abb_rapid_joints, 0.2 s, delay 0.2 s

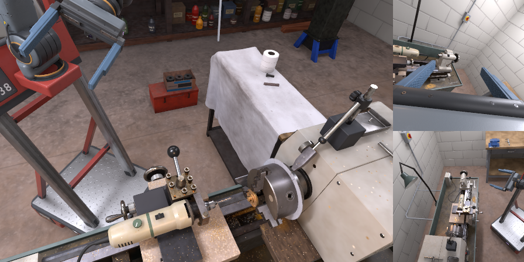R joints -7 -7 129 -75 82 -85, 413 -213 479, 9 -95 -29, -88 -22 42, 128. Torso joints 703. Camera 835 -510 778, -24 64 -73, 91 41 6
MoveAbsJ [-7.3,-7.2,129.1,-74.6,82.4,-84.7], vmax, fine, tool0;
g_MoveTo 128.0;
Set_torso [702.8];

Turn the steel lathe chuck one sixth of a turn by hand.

MoveAbsJ [-7.9,-6.1,127.3,-73.8,80.4,-85.2], vmax, fine, tool0;
